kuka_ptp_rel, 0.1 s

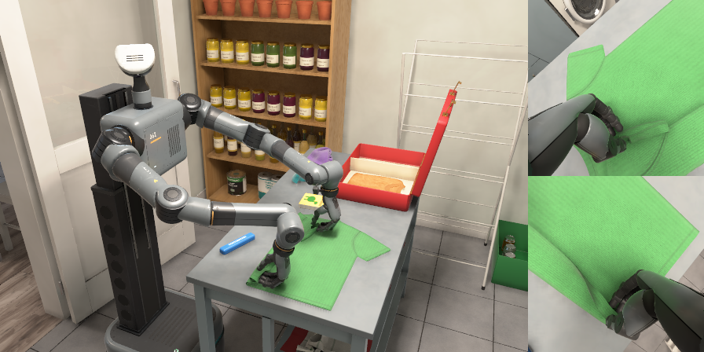R joints 62 29 -59 54 78 -97 34, 581 -161 833, -82 1 -58, 58 -1 -82, 13, tips 17 32 123, 25 61 124, 6 61 124, -14 62 121. L joints 63 28 -57 52 68 -84 31, 654 162 840, -60 1 -80, -80 2 60, 12, tips 17 -32 124, 25 -61 125, 6 -61 125, -14 -61 121. Torso joints 652. Base. Camera 1079 -1217 1748, -38 81 -44, 91 41 -2

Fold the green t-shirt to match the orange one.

R: PTP_REL {A1 -0.18, A2 0.30, A3 0.04, A4 0.60, A5 -0.11, A6 0.10, A7 0.21}
R: GRIP(19.5)
R: SET_thumb({thumb_x 0.0, thumb_y 1.0, thumb_z -0.5})
L: PTP_REL {A1 -0.37, A2 0.45, A3 0.06, A4 0.98, A5 -0.28, A6 0.27, A7 0.28}
L: GRIP(16.4)
L: SET_thumb({thumb_x 0.0, thumb_y -3.0, thumb_z 0.5})
L: SET_index({index_x -0.8, index_y 2.8, index_z 0.3})
L: SET_middle({middle_x 0.0, middle_y 3.1, middle_z 0.3})
L: SET_ring({ring_x 0.9, ring_y 3.3, ring_z 0.0})
